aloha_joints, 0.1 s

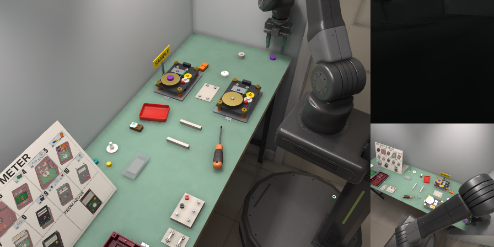R joints 36 48 91 0 41 46, 413 -338 64, 0 0 -100, -99 -14 0, 56. Torso joints 492. Base. Camera -84 889 947, 45 -51 -73, -79 -61 -5
[0.630, 0.846, 1.591, 0.000, 0.708, 0.800, 0.51, 0.492, 0.000, 0.000, 0.000]

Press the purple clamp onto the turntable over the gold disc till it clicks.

[0.631, 0.850, 1.590, 0.000, 0.706, 0.798, 0.39, 0.492, 0.000, 0.000, 0.000]
